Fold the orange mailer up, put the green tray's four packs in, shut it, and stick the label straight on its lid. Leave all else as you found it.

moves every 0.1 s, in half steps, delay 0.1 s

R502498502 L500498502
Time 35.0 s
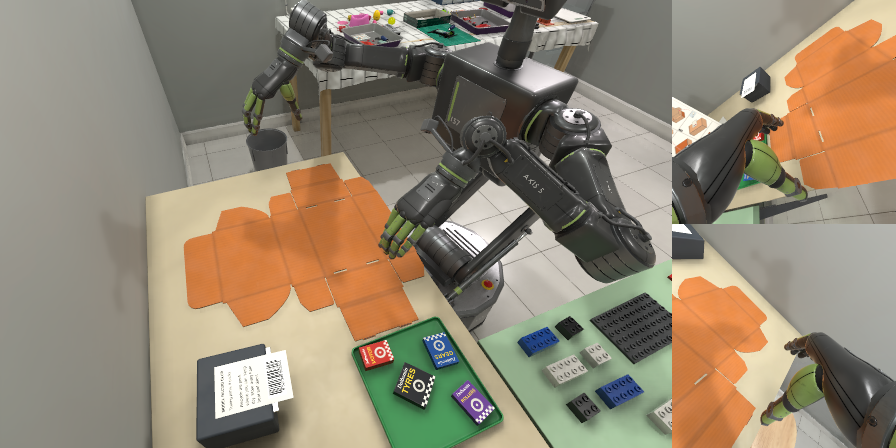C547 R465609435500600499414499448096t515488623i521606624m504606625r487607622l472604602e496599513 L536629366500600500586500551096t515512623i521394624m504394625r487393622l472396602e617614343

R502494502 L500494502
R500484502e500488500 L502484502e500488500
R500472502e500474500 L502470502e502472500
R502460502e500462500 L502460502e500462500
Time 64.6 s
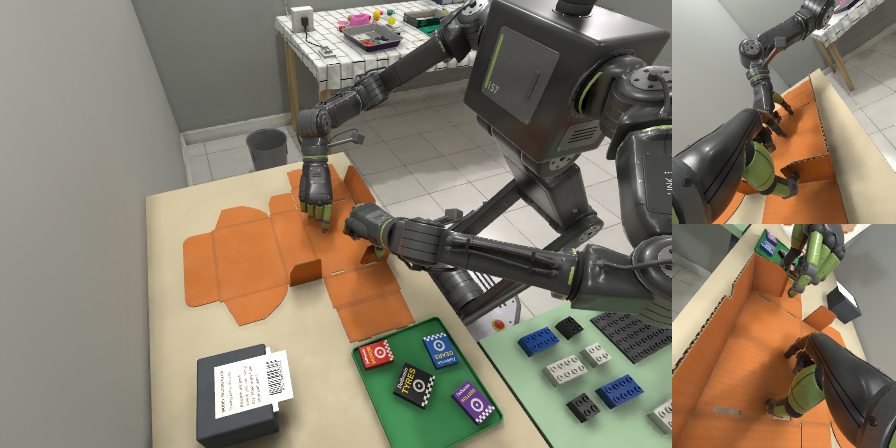C547 R492655403499600500507500400048t516503624i515589624m506544574r490540566l479539559e525617491 L516640377485595527547531417042t515492617i515414618m506456574r490460566l478461560e597588309

L511498557500522500500e470498511
L518506551500520498500e476500510
Ri502494501 L518510545500516498500
L518514537500510500500
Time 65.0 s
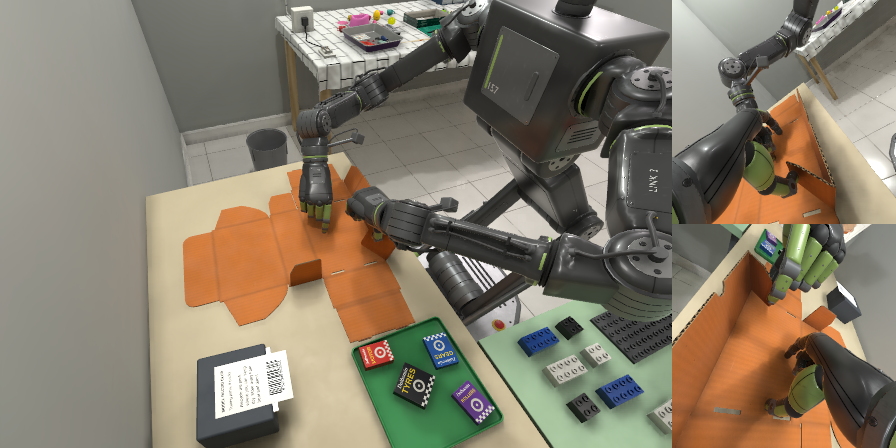C547 R492655403499600500507500400048t516503624i515589624m506544574r490540566l479539559e525618491 L519641388490595529534531411041t514491618i515414618m506456574r490460566l478461560e591588312

L519514529
L519514520t501500499
Ri501494501 L516514515
L508508508
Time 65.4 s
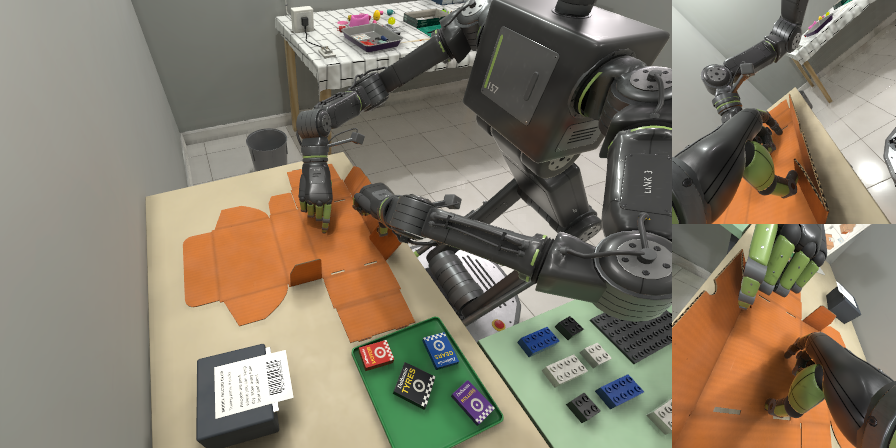C547 R492655403499600500507500400048t516503624i515589624m506544574r490540566l479539559e525618491 L523644392490595529533531411040t514491617i515414618m506456574r490460566l478461560e591590312

L503502503t501501500
L498500500
Ri501494500
L498496498t501498497i500505493
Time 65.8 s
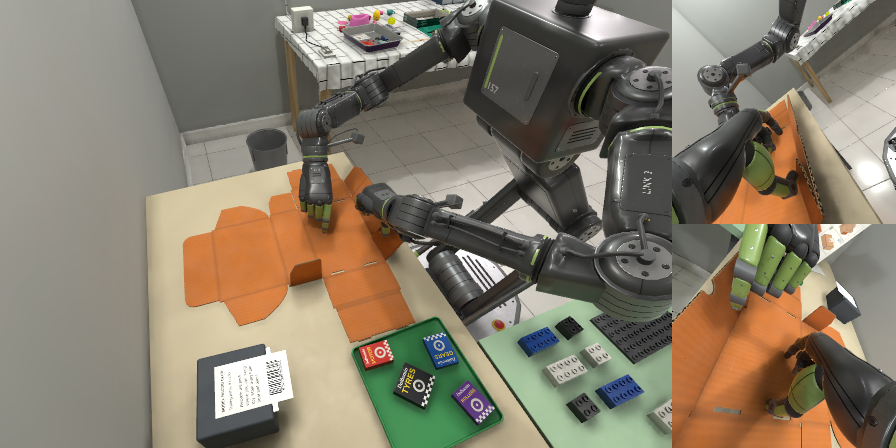C547 R492655403499600500507500400048t516503624i515589625m506544574r490540566l479539559e525618491 L524644393490595529533531411041t515492617i515414618m506456574r490460566l478461560e592590312

R505528505 L496470491498498498500t501495492i501510489
R503522505 L494444481495496497500t501495493i500504493
R503516505 L495440468495494497500t501495494i501503496
R505510505 L496448456495494497500t501496497i501502499e519466485
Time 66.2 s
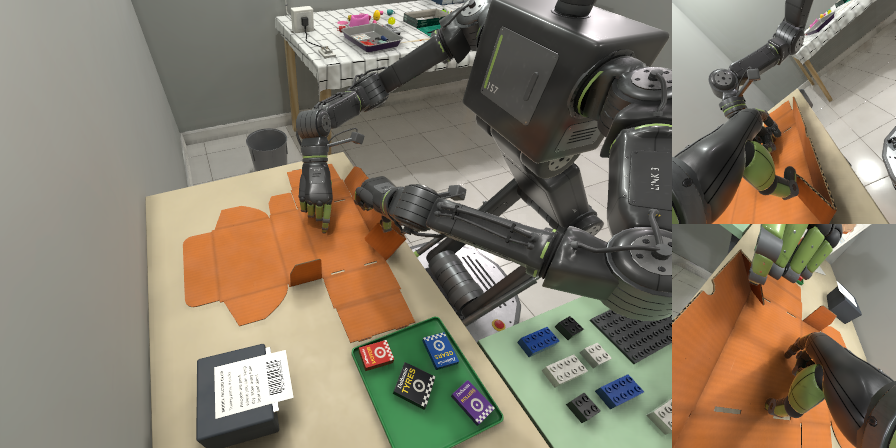C547 R492655403499600500507500400047t516504624i515589624m506544574r490540566l479539559e525618491 L523636389490596526536528411031t515486609i516422609m506456574r490460566l478461560e593585310

L498460443495494497500i500499500e522470487
R503510505 L496470437496496499500t500495499i500504499m500500499r500500499l500499499e528476486
R500510516 L497480433496496499500t500498499i500501499m500500501r499500500l501500500
R494510530500498498500i501497500 L498490429495494497500t500496499i501506498m500500499r500500499l501500499
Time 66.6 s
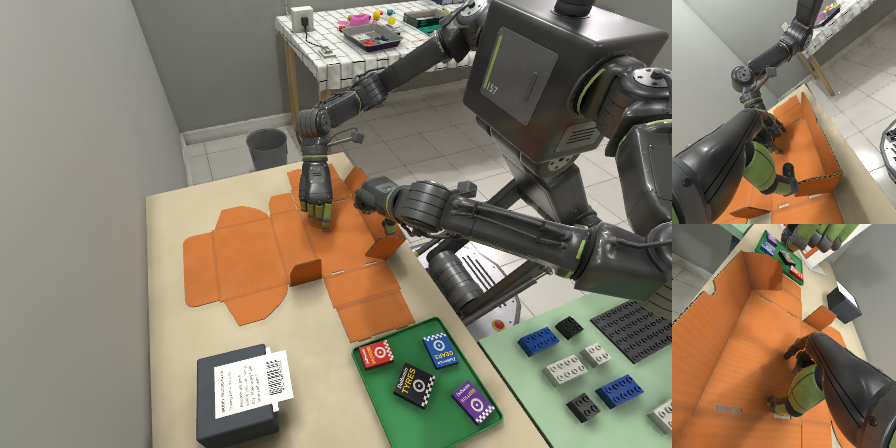C547 R492655403500600500507500400042t515508624i516587624m506544574r490540566l479539559e525618491 L522629377491597523539525411026t516481607i516425608m506456574r490460566l478461559e597580308

R490510539i500498500 L498498427493494497500t500501500i500499500m500500501r500500501l500500501
R489510541500498500500t499499500i499500500 L498508429493494497500t500501500
R489510543t498494500 L497516433495494497500
R491510541500498500500t498492500i500501500 L498524435495494497500
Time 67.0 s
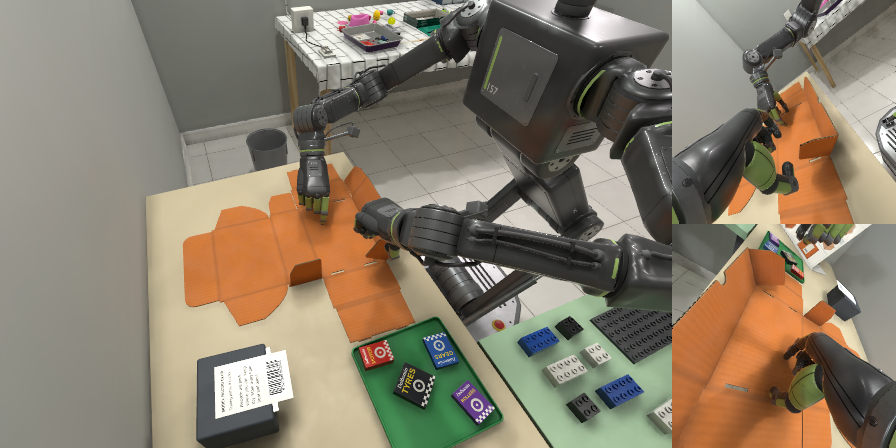C547 R490655410500600499509499400030t517520623i515587624m506544574r490540566l479539559e525618496 L522630361491598519543521412025t516481606i516425607m506456574r490460566l478461560e603579306

R496512528t497491501 L499536441493494497500
R500514510502498500500t498489501 L498544447493496497500
R501518506t497488501i500501500 L498552455495496497500e498510502
R501524506t497487500 L498558466496496499500e495512503
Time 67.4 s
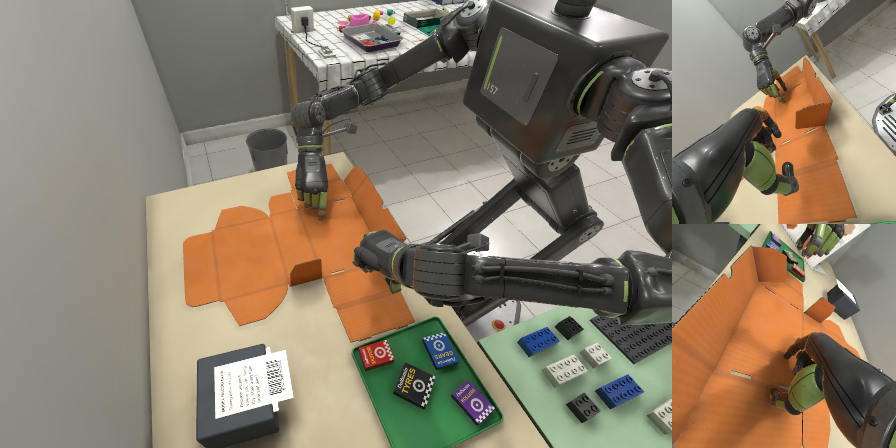C547 R489655413500600499510499400032t516518622i515587624m506544574r490540566l479539559e525617499 L521638348493599515547517413026t516481606i516425607m506456575r490460567l478461560e605582305

R500528508 L500566480
R500532510t497487501 L499566488
R500534510i500504500 L499542494
Rt496486501i499505500 L498514498
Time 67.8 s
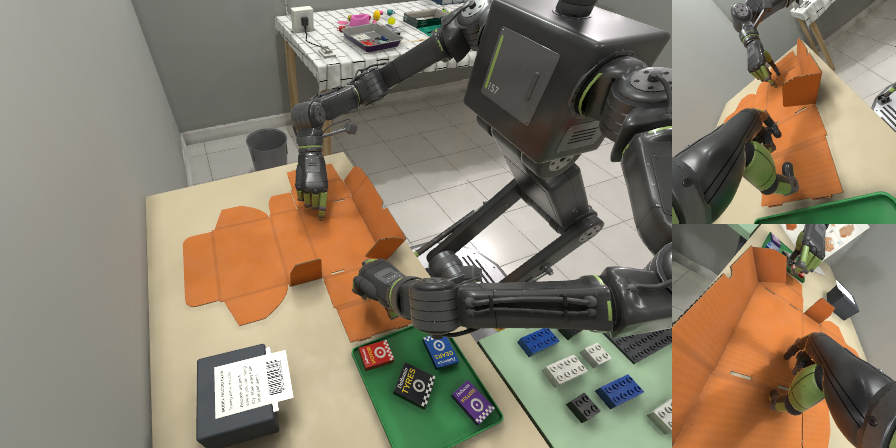C547 R489655413500600498510498401034t516516622i516586624m506544574r490540566l479539559e526617498 L521652343493599514548516414026t516481606i516425607m506456575r490460567l478461560e604586307

Rt496485501i499506500
Rt496483501
Ri499508500
R501534512t496482500 L498500502
Rt496481500 L497500505
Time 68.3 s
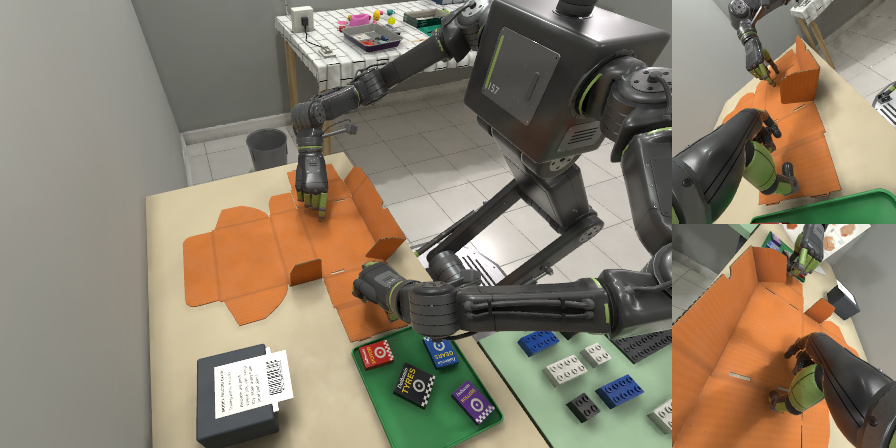C547 R489655412499600499510499400037t516514622i515590624m506544574r490540566l479539559e525617498 L521653343492599514548516414026t516481606i516425607m506456575r490460567l478461560e604587307

Rt496480500
Rt496480499 L497498505
Rt496480499i500501500
Rt496480499i500500501
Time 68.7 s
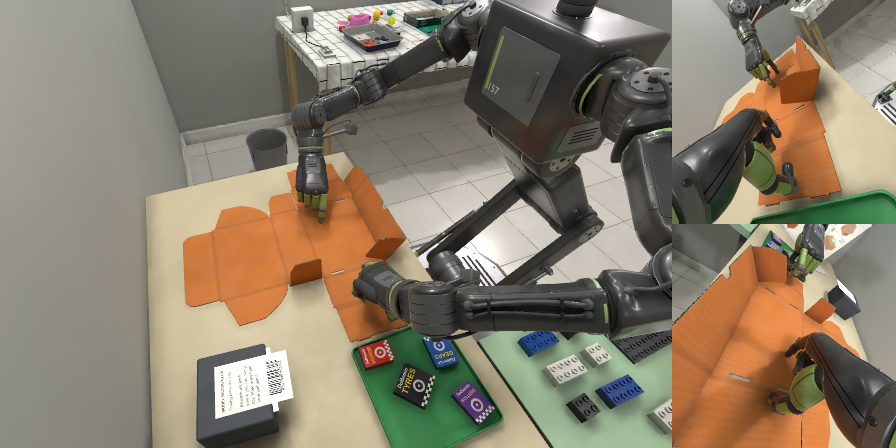C547 R490655412499600500510500400041t515512622i514592624m506544574r490540566l479539559e525617498 L521653343492599514548516414026t516481606i516425607m506456575r490460567l478461560e604587307

Rt497482499
R499528515t498483499i501499500 L486496501501486496500
R501520512t500488499i501497500 L464490502505464493500
R500512510t501491499i501496500 L449488501508448490500
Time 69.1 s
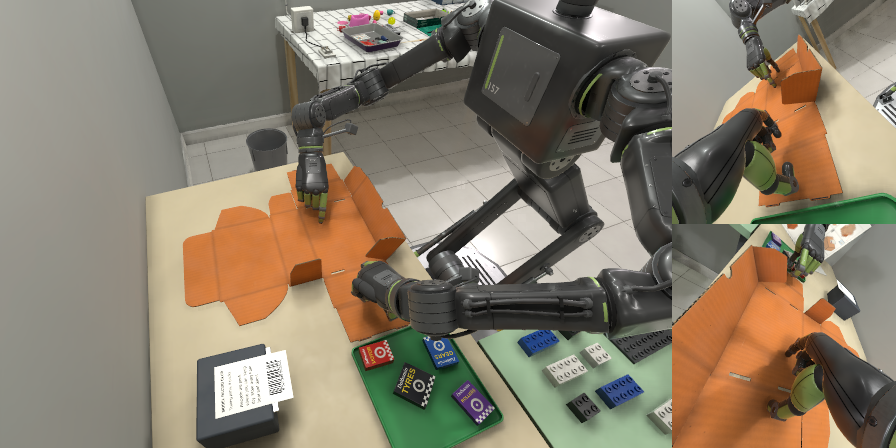C547 R489655412499600499510499401052t512502623i514594624m506544574r490540566l479539559e525617498 L520652344493599514552515416026t516481606i516425607m506456575r490460567l478461560e603587307

R503500505t501499500i500493501 L445488502510442490500e482482502
R503492503t501503500i500492501 L445492502508440490500
R504484501t502508501i501492500 L446494506508440490500
R504482501t501509502 L448496507508442490500
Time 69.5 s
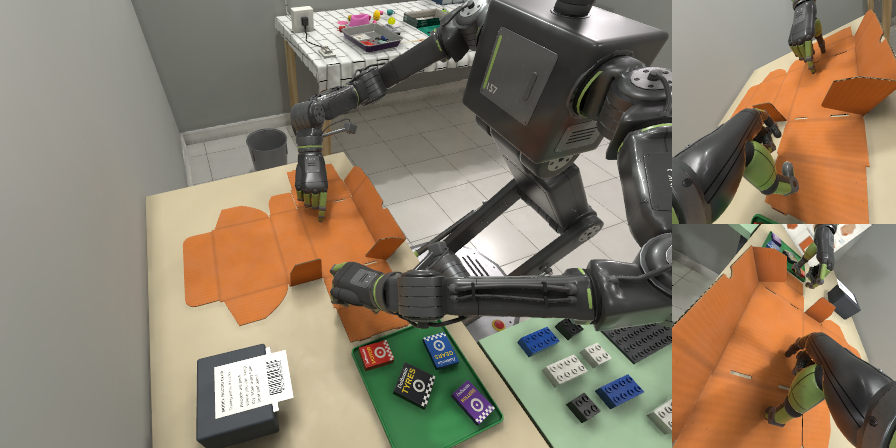C547 R489655413500600500510500400055t513496622i515589625m506544574r490540566l479539559e525617499 L507651344495598518585514449026t516481606i516425607m506456575r490460567l478461560e597582308

R502488502t501506501i500501500 L451498509506446490500
L453502509506448490500e447458518
Rt501501500e496496501 L455506510506450492500e448470522
Ri500501500 L459508511506450492500e458502522
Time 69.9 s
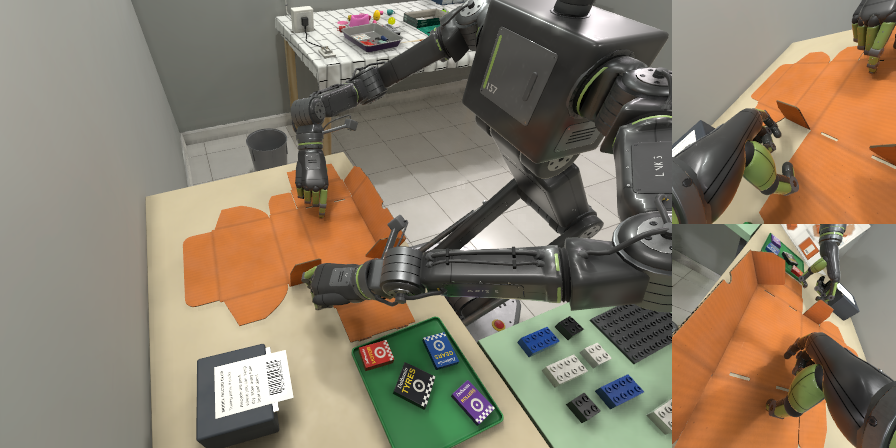C547 R490653413500600500510500401048t514504623i515589624m506544574r490540566l479539559e525616499 L496652345495597522599508487026t516481606i516425607m506456575r490460567l478461560e587575311

L459512517508448490500e463530525
L460522521508444490500e459540530
L463526525505454493500
L468528530503470495500
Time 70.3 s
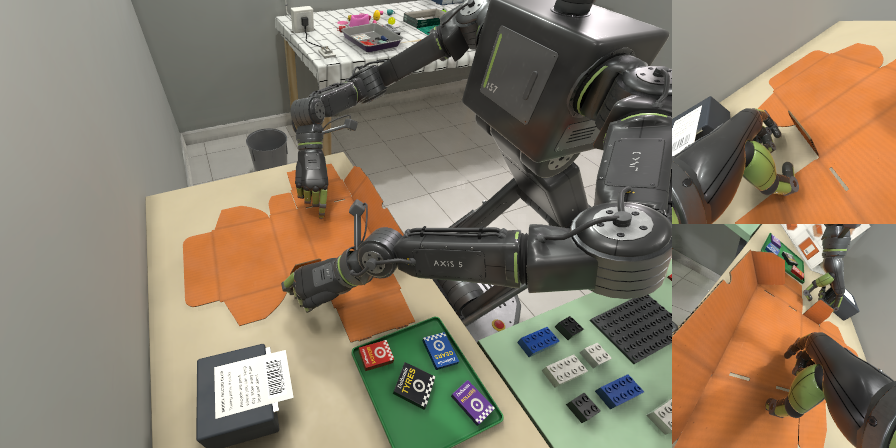C547 R490653413500600500510500401048t515504623i515589624m506544574r490540566l479539559e525616499 L487655349493597525597501525026t516481606i516425607m506456575r490460567l478461560e579582317

L476518530502484498500
L488508527
L494500526
L495498526
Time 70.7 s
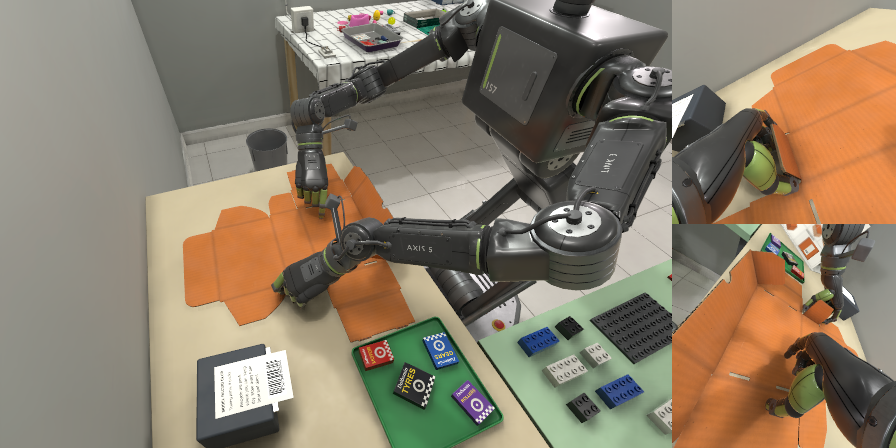C547 R490653413500600500510500401048t515504623i515589624m506544574r490540566l479539559e525616499 L482659355492596525594498534026t516481606i516425607m506456575r490460567l478461560e574585322

L494498526
L494498526
L493498524
L495498524t501500500
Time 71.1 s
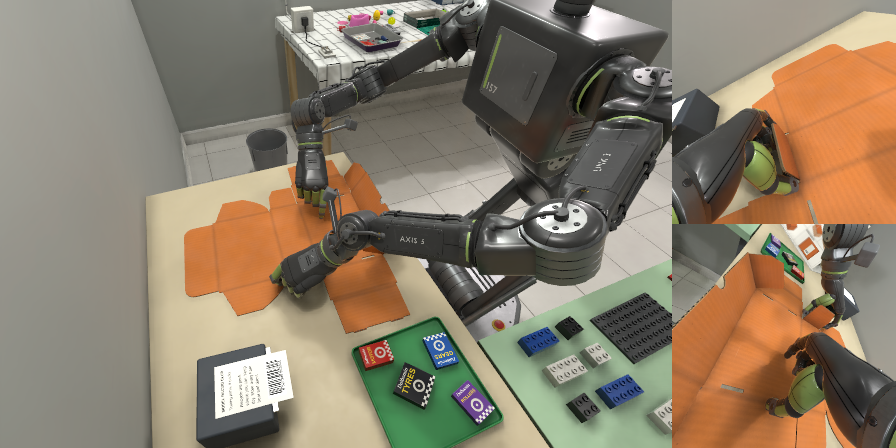C547 R490653413500600500510500400048t515504623i515589624m506544574r490540566l479539559e525616499 L481659361492596525594499534026t516481606i516425607m506456575r490460567l478461560e572586324

L495498524
L493498524
L496498517
hold
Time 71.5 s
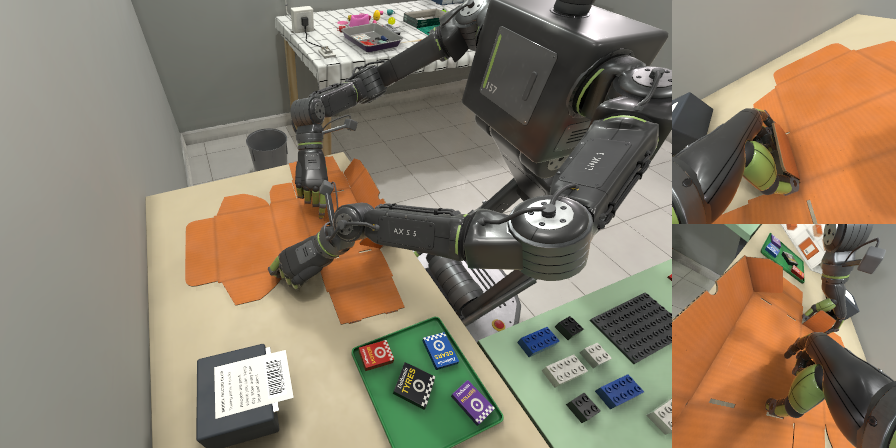C547 R490653413500600500510500400048t515504623i515589624m506544574r490540566l479539559e525616499 L479659365492596525594498534026t516481606i516425607m506456575r490460567l478461560e570587326

R500492500500504500500 L514490499498512502500e510486488
R496486501500510500500 L527482494497528505500
R497496503 L534476486495534507500
R500512502 L534476486495536507500
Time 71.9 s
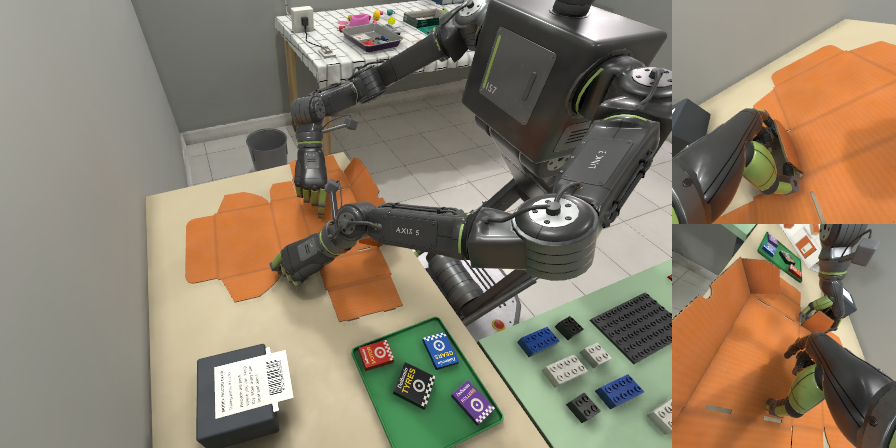C547 R489652413500600500507500400048t515504623i515589624m506544574r490540566l479539559e524615499 L481658365493597525597500525026t517481606i516425607m506456575r490460567l478461560e572584324

R502524500 L533478484495538507500
R502524500 L531476483495538507500
R502524502 L533478480495536507500e526466478
R503530503t499501500 L531478481494536508500
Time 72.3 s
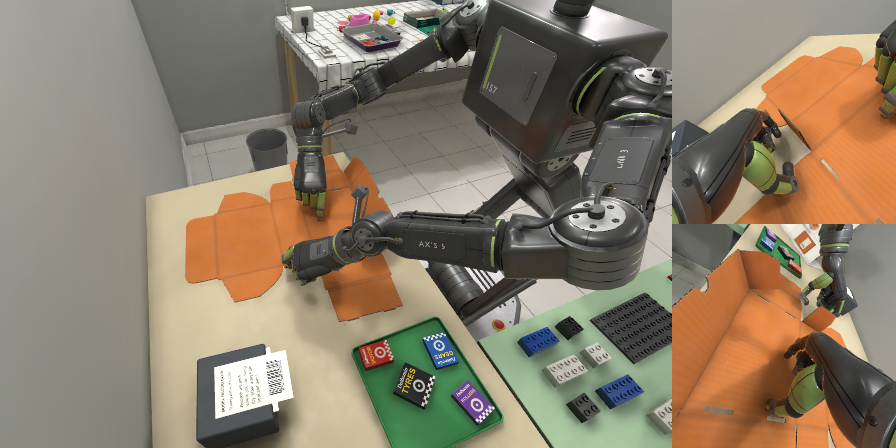C547 R489655413500600500506500400048t515503623i515589624m506544574r490540566l479539559e525617499 L489652361494597523600507494026t517481606i516425607m506456575r490460567l478461560e580577316

R503534503 L528480477494536508500
L528482477495538505500
Rt498502500 L528486477495538505500
Ri499502500 L530486477495538505500
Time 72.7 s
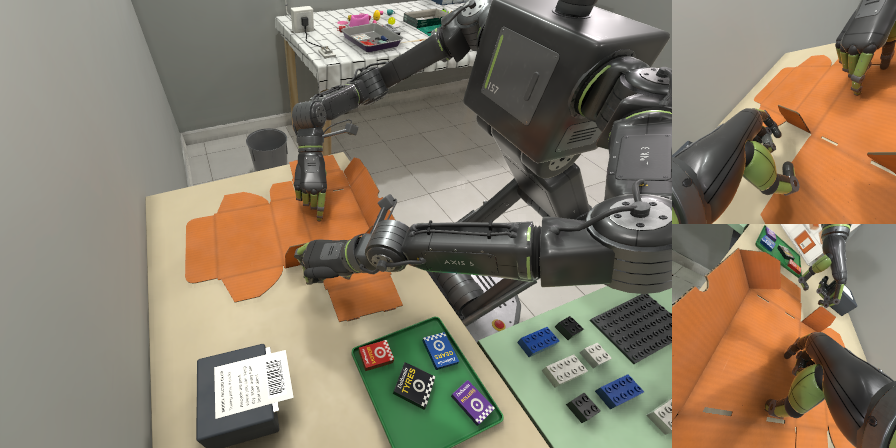C547 R489655413499600500506500400048t515503624i515588624m506544574r490540566l479539559e525617498 L496648356495598520594512468026t517481606i516425607m506456575r490460567l478461560e587578312

Rt498503500 L532488477495538505500
L532490478495538507500
Rt498504500i499503500 L533494480495538507500
Rt497504499 L533496480493538506500
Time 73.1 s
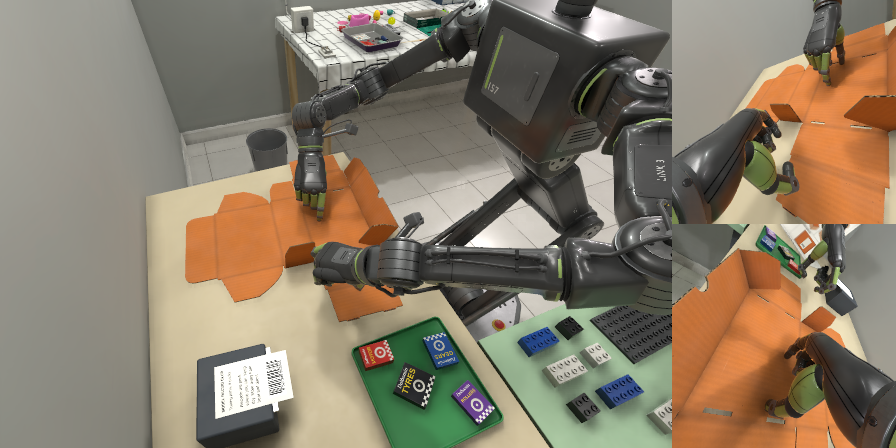C547 R489655413499600500506500400049t515502624i515588624m506544574r490540566l479539559e525617498 L502646352494598518583515446026t517481606i516425607m506456575r490460567l478461560e592582310

L535498482493536506500
Rt497505499i499503500 L535498484495536505500
L535502484495538505500
Rt497505500 L533506482495536505500e510502498
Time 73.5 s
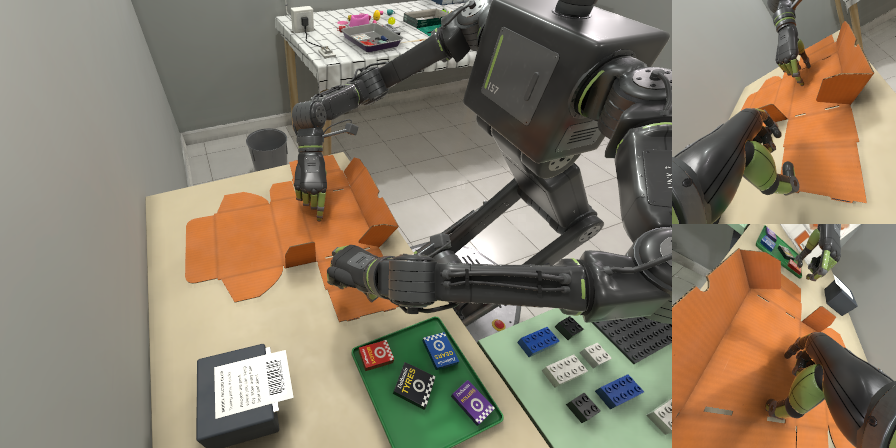C547 R489655413499600500506500400048t515503623i515589624m506544574r490540566l479539559e525617499 L510645348494599515564516425026t517481606i516425607m506456575r490460567l478461560e597584308

L531514483497526505500e509500496
L528522486498516502500
L522530489
L513534493
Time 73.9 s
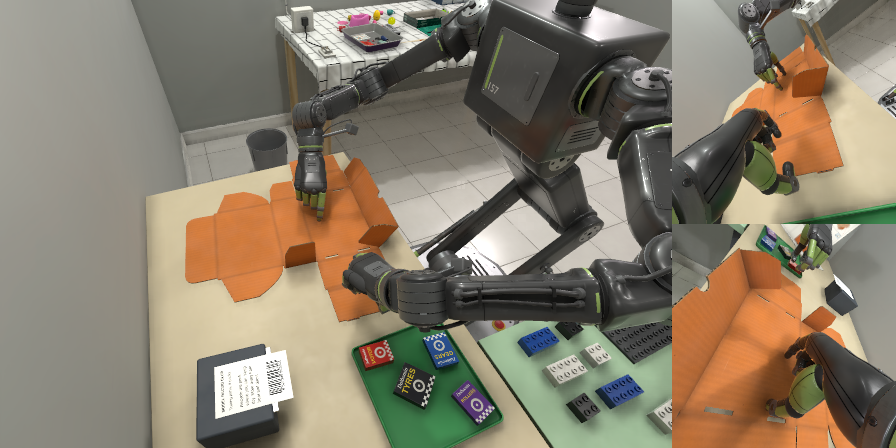C547 R489655413499600500506500400048t515503623i515589624m506544574r490540566l479539559e525617499 L517648344493599514547516413026t517481606i516425607m506456575r490460567l478461560e600585308

Rt497505500i500503501 L503526497
L498512500
Rt499505500
hold
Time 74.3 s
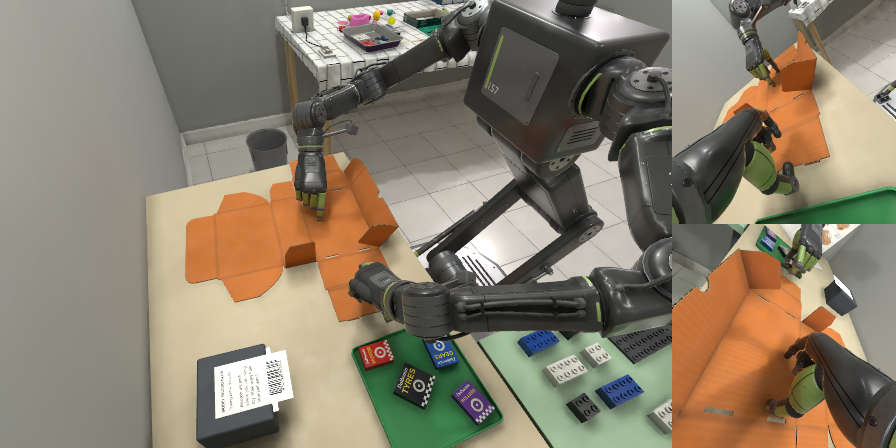C547 R489655413499600499505499400048t515503623i515589625m506544574r490540566l479539559e525617499 L519653343493599514547516413026t517481606i516425607m506456575r490460567l478461560e601587308

hold
hold
Rt498506500 L498500498
Ri499504499 L497500497
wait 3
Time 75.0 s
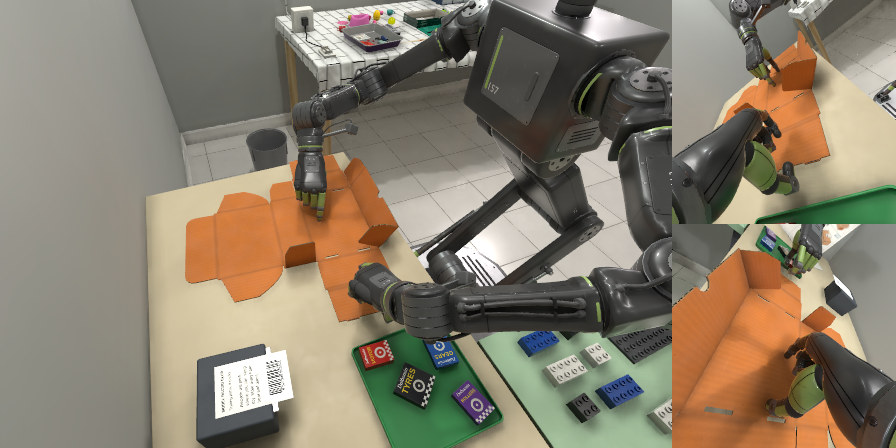C547 R489655413499600500506500400048t515504623i515589624m506544574r490540566l479539559e525617499 L519652342493599514547516413026t517481606i516425607m506456575r490460567l478461560e601587308

L488518501
L482534500
Rt499506500 L486538501
L494528501
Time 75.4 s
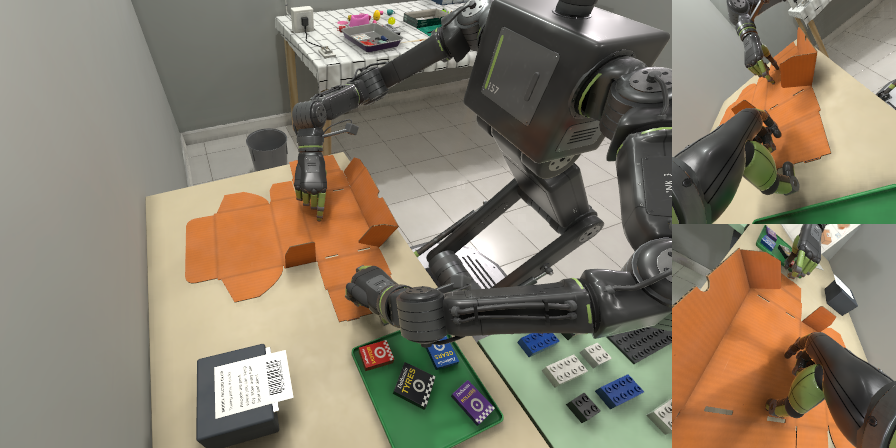C547 R489655413499600500506500400048t515504623i515589624m506544574r490540566l479539559e525617498 L517657343493599514547516413026t517481606i516425607m506456575r490460567l478461560e598590309

L495516505
Ri499504500 L494506512
L495504515t499500500
L495504515
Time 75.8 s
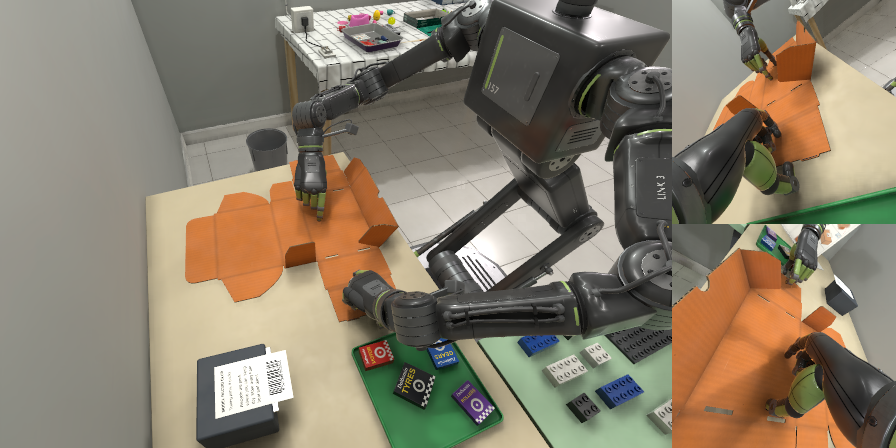C547 R489655413499600500506500400048t515504623i515589624m506544574r490540566l479539559e525617498 L517659343493599514547516413026t517481606i516425607m506456575r490460567l478461560e598591310

L493504516
L493502514
L495500513
L495496513
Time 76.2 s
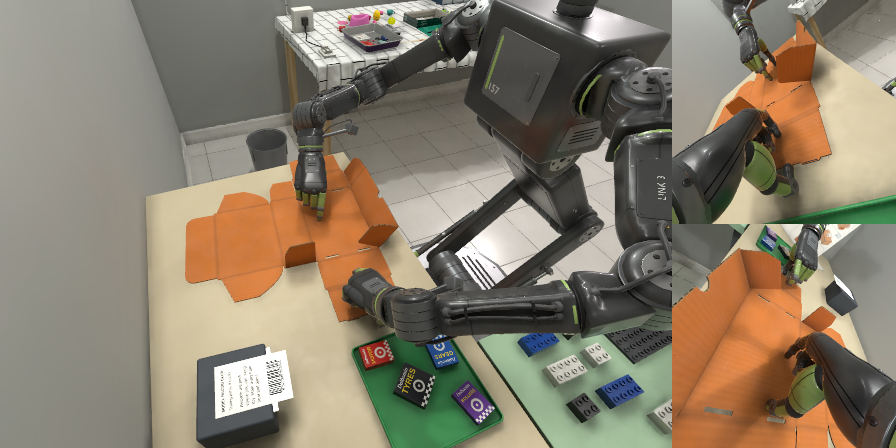C547 R489655413499600500506500400048t515503623i515589624m506544574r490540566l479539559e525617499 L516659344493599513547515413028t516484607i516425607m506456575r490460567l478461560e598591310

Rt499507501 L495490513t501497499
L495484513t501496498
L493476516
Rt499508500i500506500 L492470518t502495498
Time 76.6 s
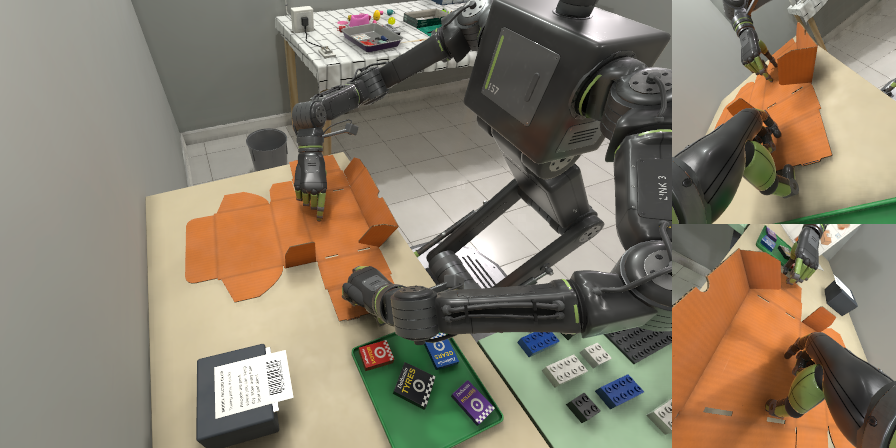C547 R489655413499600500506500400048t515502624i515588624m506544574r490540566l479539559e525617499 L516657344493599513547515413029t515484608i516425607m506456575r490460567l478461560e598590309

Rt499509500 L491466525t502494497e495480497
L489464531
Ri500507500 L488466539t502493497
L487472542t501493497
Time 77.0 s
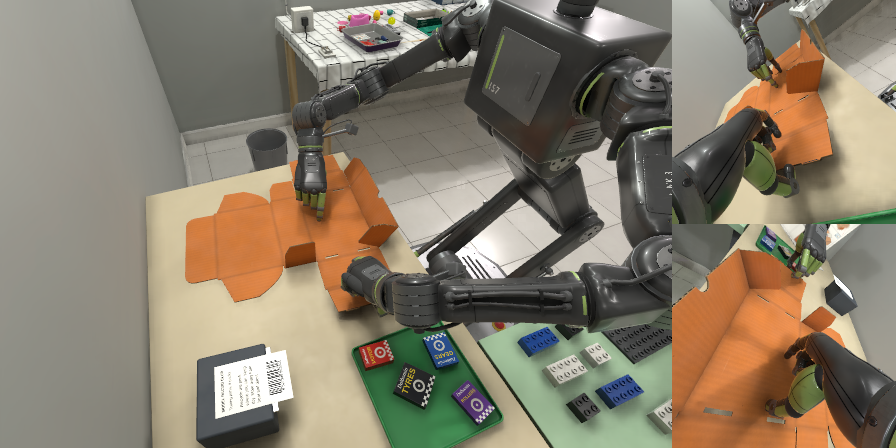C547 R489655413499600500506500400048t515503624i515588624m506544574r490540566l479539559e525617499 L516650346493599513547515413028t517484607i516425607m506456575r490460567l478461560e598586309

Rt500509500 L489488535t501493497
hold
Rt500509501 Lt500497499
hold
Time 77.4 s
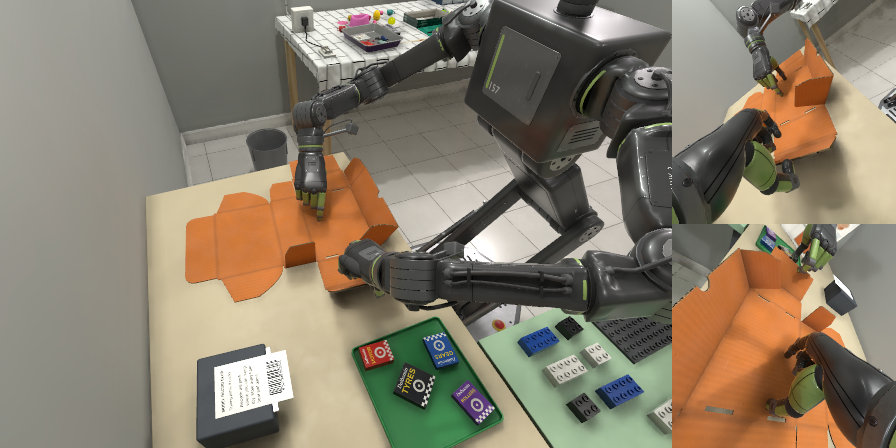C547 R489655413499600500505500400047t515504623i515590624m506544574r490540566l479539559e525617499 L514645351493599513547515413021t518477604i516425607m506456575r490460567l478461560e597584309

Lt499501501
L498518502t498502502
L504522481t498503502
Rt500509500 L509534459t498503502
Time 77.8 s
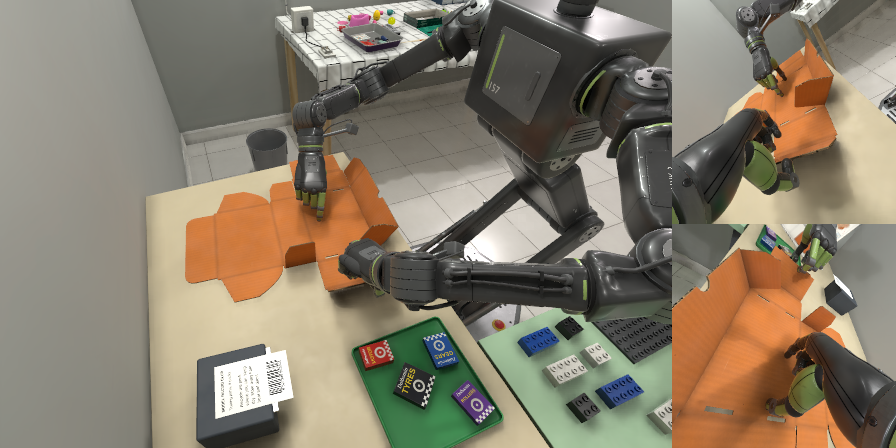C547 R489655413499600500505500400048t515504624i515590624m506544574r490540566l479539559e525617499 L515645350493599513547515413022t518478605i516425607m506456575r490460567l478461560e597584309

L511558457
L509570467t500502501
Rt499509500i498505499 L502554489t500501500e494518508
L495526507
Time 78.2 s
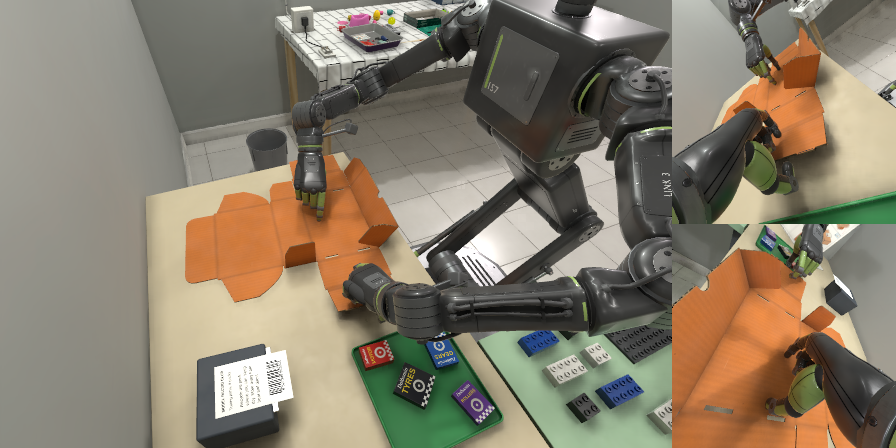C547 R489655413499600500505500400048t515504624i516590624m506544574r490540566l479539559e525617499 L517657342493599514547516413026t516481607i516425607m506456575r490460567l478461560e598590310

Ri499504500 L490508521
Rt499510500 L490500529502500502500
Ri500501500 L490490529516500509500
L493484524530500516500
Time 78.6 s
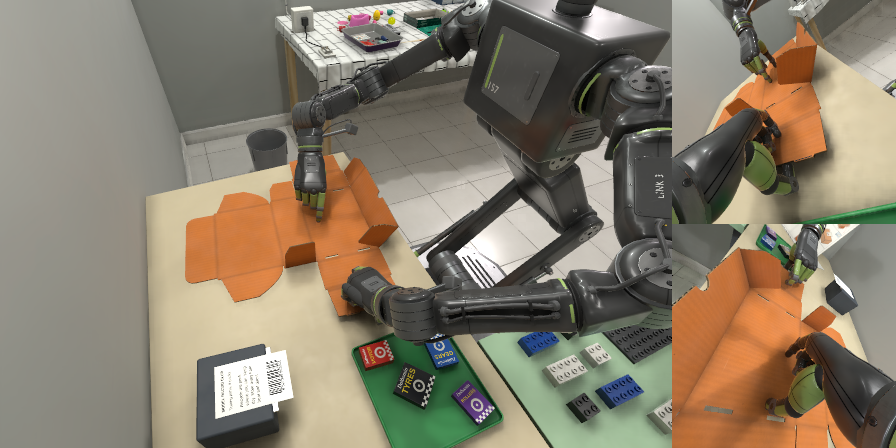C547 R489655413499600500505500400049t516504623i514592624m506544574r490540566l479539559e525616498 L516659346493599515547517413026t516481606i516425607m506456575r490460567l478461560e597591310

Ri500499500 L495482522535500519500
L493474522531500518500
Ri500498500 L493466522521500512500
L491458523
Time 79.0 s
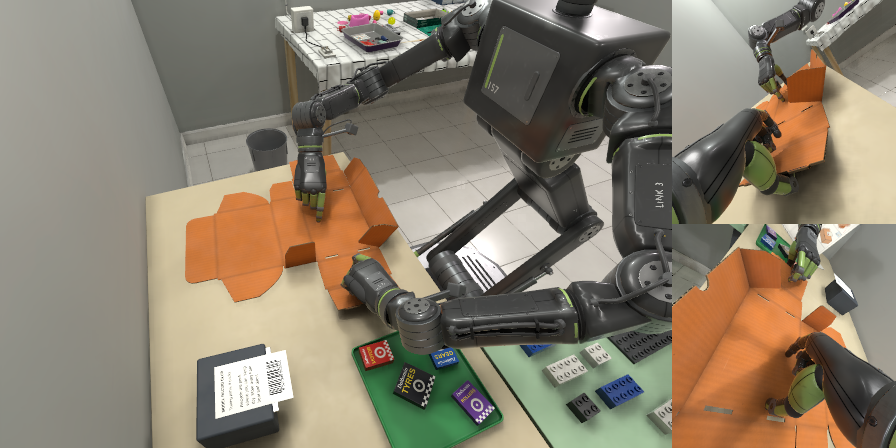C547 R489655413499600501505501400049t516504624i514592624m506544574r490540566l479539559e525616498 L514653353480590538542543420026t516482606i516425607m506456575r490460567l478461560e601597311

Ri500497501 L489450525500500498500e496472491
L488446529493500495500t501500500
Ri500496501 L486448538488500492500
Ri501496501 L483452545486500493500
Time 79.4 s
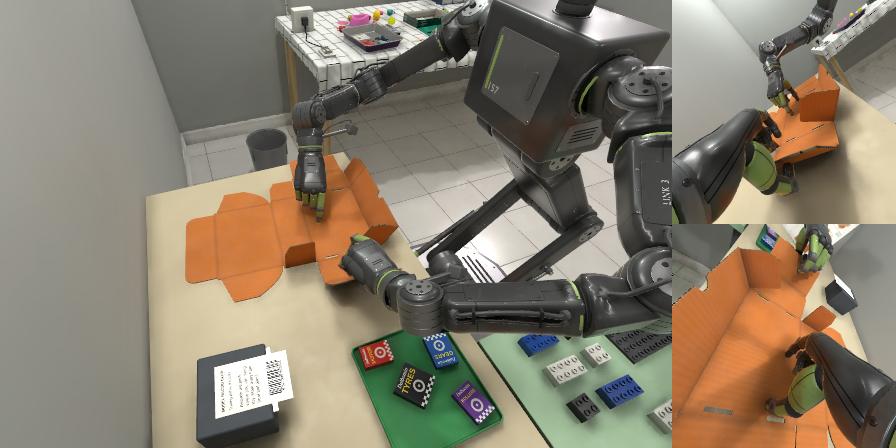C547 R489655413499600500505500400049t516504624i514592624m506544574r490540566l479539559e525617498 L513643358481591537543541420026t516482607i516425607m506456575r490460567l478461560e600591309

Rt499511500 L483456551486500493500
Ri501495501 L482464555488500492500t500499500
R503534503500500498500t499512500 L479472562488500492500l500500499e457462510
Ri501495501 L476480569488500492500t500497499
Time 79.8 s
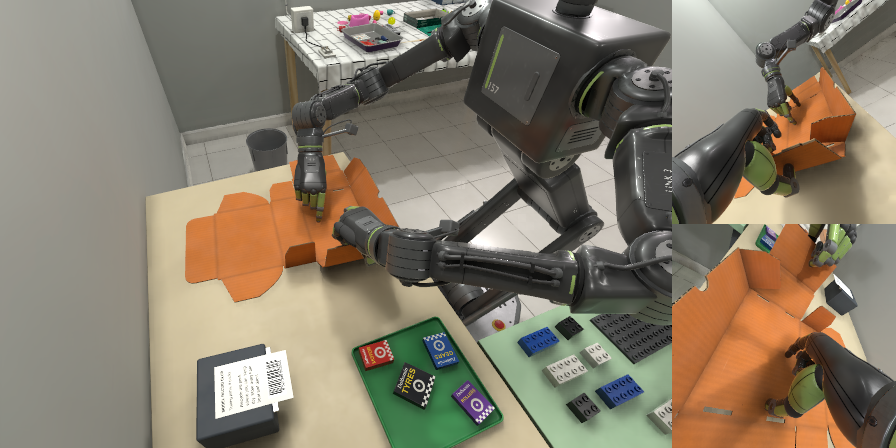C547 R489655413499600500505500400049t516503624i514591624m506544574r490540566l479539559e525617498 L510634367485595528544532416028t516484607i516425607m506456575r490460567l479460560e595585309

L476492569488500492500t500496499l500501499
Ri501494501 L479502560490498492500
Ri501494500 L487506536t500496499
Ri501493500 Ll500501501
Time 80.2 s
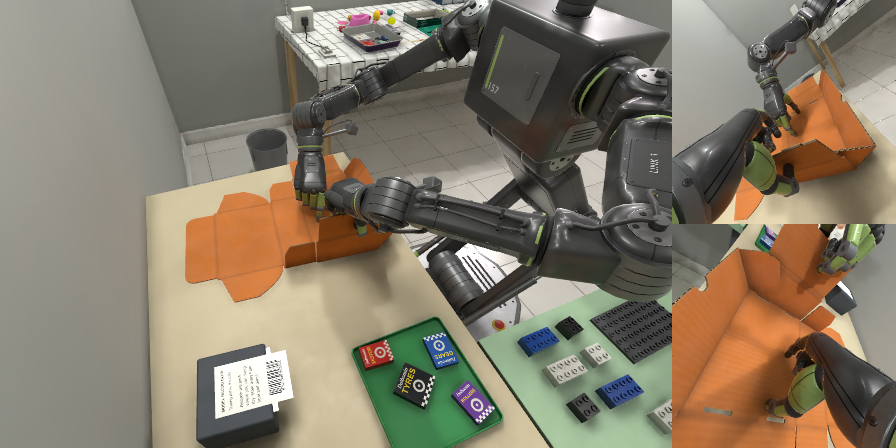C547 R489655413499600500505500400049t516503624i515591625m506544574r490540566l479539559e525617498 L506631381490598518545520413027t516483607i516425607m506456575r490460567l479460559e584578314

Lt500496499
Rt500512500
Ri501492501
R503528505t499508497i500491494 L499502494t499502504i499493506
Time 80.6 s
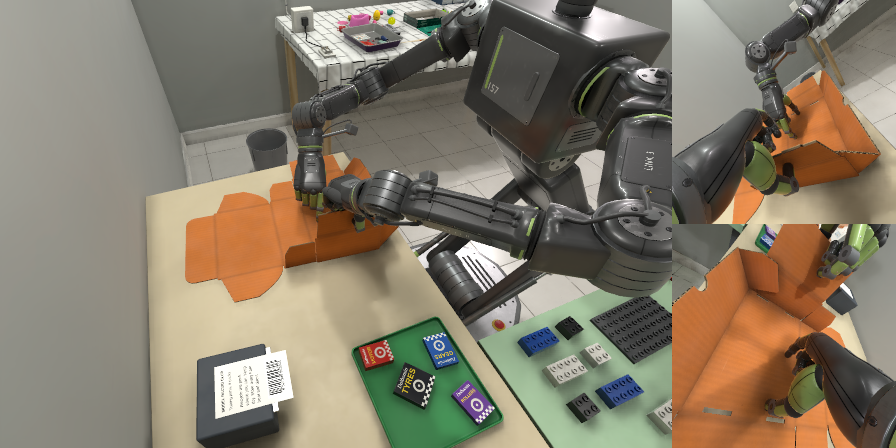C547 R488655413499600500505500400049t516503624i515591624m506544574r490540566l479539559e525617498 L506631381490598518546521414026t516482607i516425607m506456575r490460567l479461559e584578314

R503506505498500498500t500511491i501486484 L506492464502500498500t499509514i499486517l501501501
R501480504495500497500t500512484i501488485 L518480433t499512517i499488515
R498452500492502500500t501508486i500499493 L524472417t501508512e550488475
R499438504492502502500t499501493i500499498 L527464420t499503504l500499500
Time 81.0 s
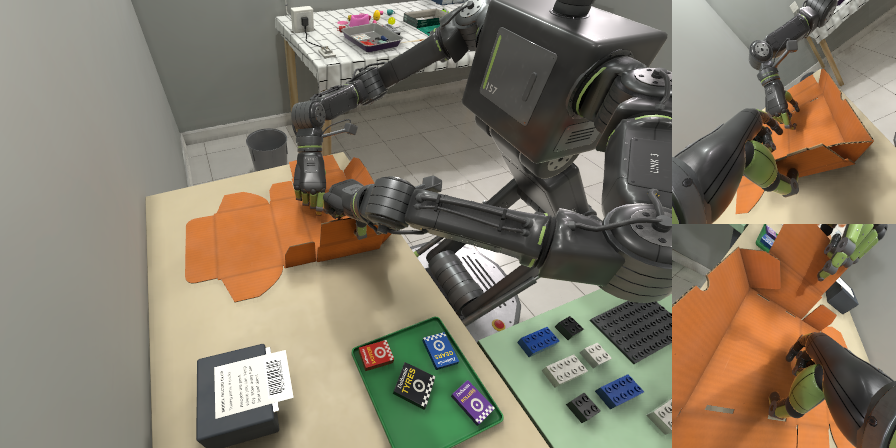C547 R488655413501600500505500400031t516514615i516577610m506544574r490540566l479539559e525617499 L507629374491598518546521414042t515491620i515411623m506456575r490460567l479462560e588578311

R498438509t500502498 L523450439t500502500r500500499
R492440512496500499500t500504499i501495498 L511444469498498498500
R487444515496502499500t501512497i502489496m500500497r500500497l500500498 L493452524493486497500
R482448518496502499500t500503499i500497499m500499500r499500500l500499500 L478466575489474496500
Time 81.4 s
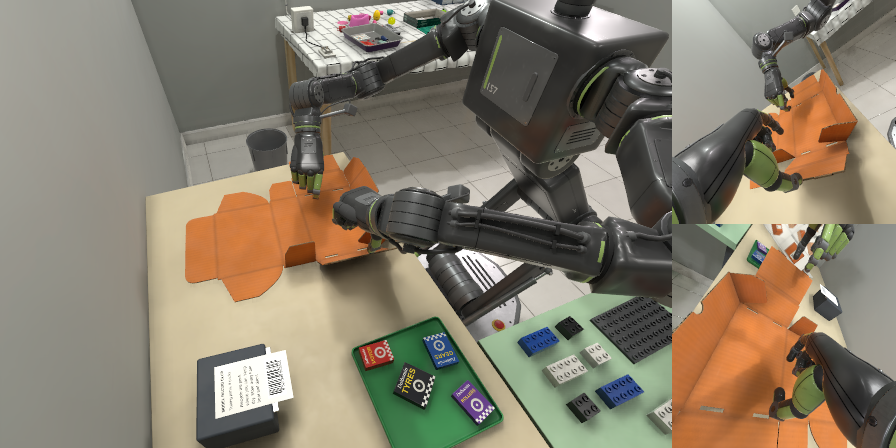C547 R487642414500600496504496400027t516518607i516575608m506544574r490540566l479539559e523613501 L512620360491598518547521414046t515495624i515411624m506456575r490460566l479461560e596574308

R478450521494500499500t500497500i499504501m500500501r500500501l500500501 L471482599487468497500e446446524
R475454524m500500502 L469496601487468497500
R468468530496502501500 L470518595487468497500
R462480533496502499500i500501500 L470542585487468497500
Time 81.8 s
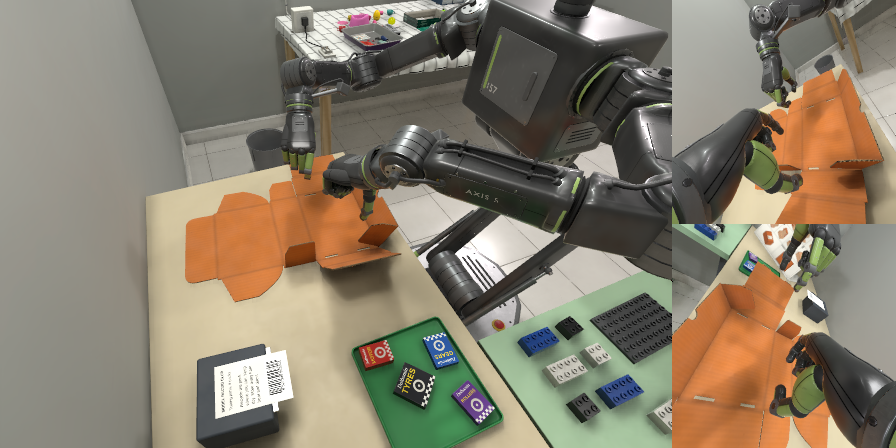C547 R482631418500600492504492400024t516520606i516574607m506544574r490540566l479539559e521608503 L506616378491599508564512424047t515496624i515411624m506456575r490460566l479461560e586564312

R459490536496502499500 L476566567489468496500
R461498535496502501500 L484584547489468498500
R463510535496502501500 L491596531489470498500
R464522533 L496600519489474498500e457552536
